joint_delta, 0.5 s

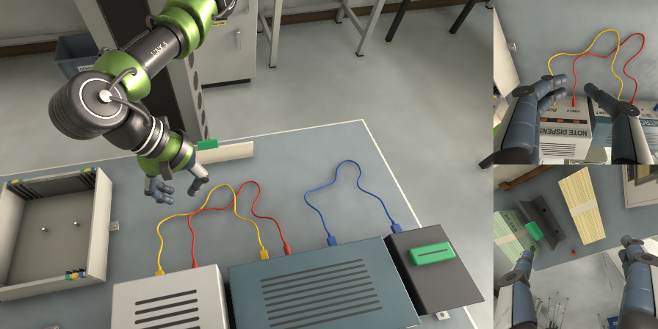R joints 24 43 36 -17 -116 -26, 568 -471 987, 0 0 -100, 100 0 0, 126, tips 0 -75 146, 12 74 147, -12 74 147. L joints -17 -12 110 -38 -111 -67, 373 201 972, 9 1 -100, -24 97 -1, 24, tips 0 21 145, 12 -20 147, -12 -21 147. Torso joints 822. Base. Camera 605 346 1456, -53 -4 -85, -7 100 0

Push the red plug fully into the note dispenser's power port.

done
